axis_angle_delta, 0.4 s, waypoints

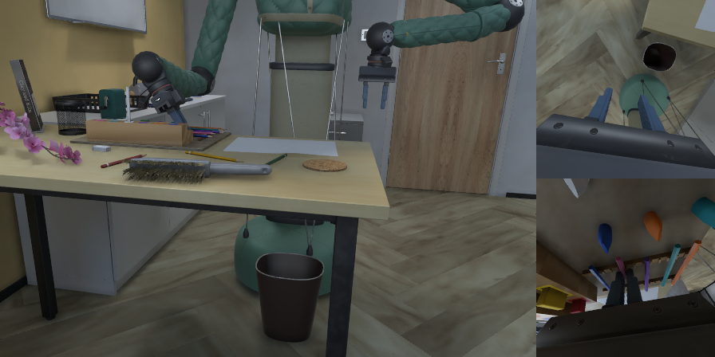R 620 -260 767, 0 52 -85, -100 0 0, 6. L 383 292 842, 0 0 -100, 0 -100 0, 46. Base. Camera 1739 190 958, -95 -17 -27, -18 98 2

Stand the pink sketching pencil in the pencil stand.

right position: 0.8 -3.8 7.1; rotation: -0.52 -0.78 0.35 22.6; gripper: 0.0
left position: 0.0 0.0 0.0
base: 0.0 0.0 0.0
